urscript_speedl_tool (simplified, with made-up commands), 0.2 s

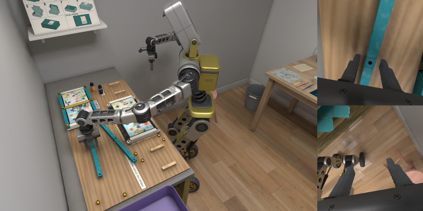R -62 811 1476, 0 100 0, -6 0 100, 66. L -374 896 743, 0 100 0, 91 0 42, 40. Base. Camera 944, -1 63 77, 100 1 0

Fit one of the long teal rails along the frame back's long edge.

right: speedl(in_tool([0.000, 0.000, 0.000, 0.00, 0.00, 0.00]), a=5)
right: rq_move(102)
left: speedl(in_tool([0.001, 0.002, 0.002, 0.00, 0.00, 0.00]), a=5)
left: rq_move(163)
set_base([0.000, 0.000, 0.00])
